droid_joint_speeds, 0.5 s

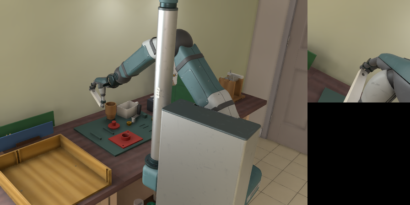R joints -80 39 89 -4 10, 170 713 1042, -5 34 -94, 31 90 31, 96, tips 15 -18 120, 21 111 122, 4 110 124. Torso joints 666. Base. Camera -742 -304 1613, 73 55 -40, 61 -79 5

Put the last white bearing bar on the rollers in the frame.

[-0.10, -0.49, 0.35, -0.25, 0.01, 0.00, 0.000, 0.000, 0.000, 0.000, 0.000, 0.000, 0.000, 0.000, 0.000, 0.000, 0.000, 0.000, 0.000]
